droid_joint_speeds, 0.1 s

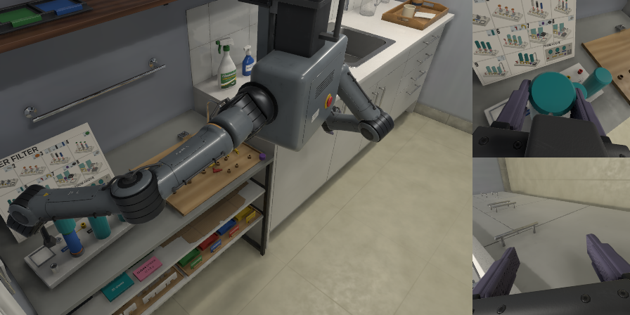R joints -55 -3 29 118 34 -48 -47, 18 -593 66, -4 -71 -70, -2 70 -71, 94. L joints 43 85 -58 69 -41 49 43, 498 589 284, 57 -59 -57, -72 -69 0, 57. Torso joints 506. Base. Camera -387 925 1118, 41 -64 -65, -84 -54 0

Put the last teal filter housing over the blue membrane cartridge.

[0.00, 0.00, 0.00, 0.00, 0.01, 0.00, 0.00, 0.00, -0.01, -0.06, -0.02, -0.09, 0.00, 0.01, -0.06, 0.47, -0.001, 0.000, 0.000, 0.00]
